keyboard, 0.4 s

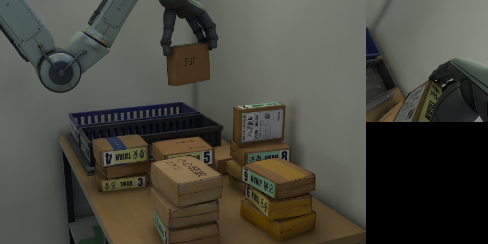R 11 177 1354, 15 98 -11, 69 -2 72, 115, tips 20 -23 142, 27 132 145, 5 130 148, -16 125 145. Base. Camera 521, 0 27 96, 100 1 0

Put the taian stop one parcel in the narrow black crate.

> a117 f19 w48 q28
